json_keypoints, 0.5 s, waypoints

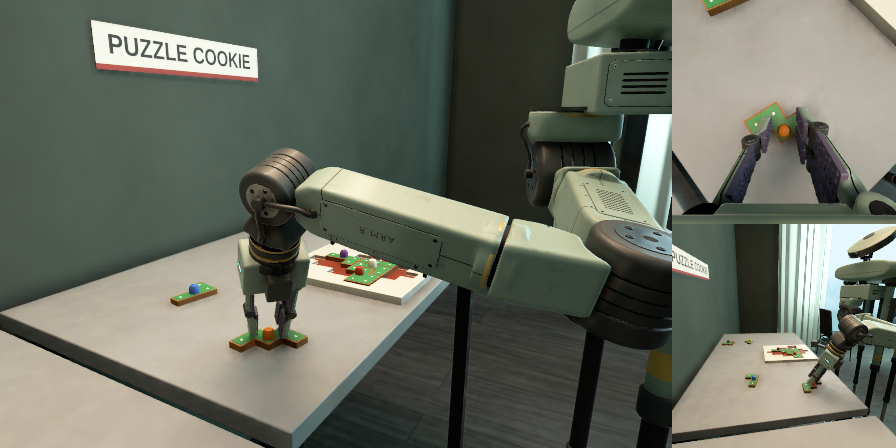R 662 227 37, 25 -39 -88, -84 -54 0, 30. Base. Camera 421 811 336, 22 -95 -24, -97 -23 0
{"arm": {"points": [632.2, 274.3, 143.2, 683.0, 240.6, 36.8, 641.0, 213.6, 37.1]}, "base": [0.0, 0.0, 0.000]}

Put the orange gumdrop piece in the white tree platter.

{"arm": {"points": [632.4, 274.3, 143.3, 676.3, 236.2, 37.0, 647.7, 217.9, 37.1]}}
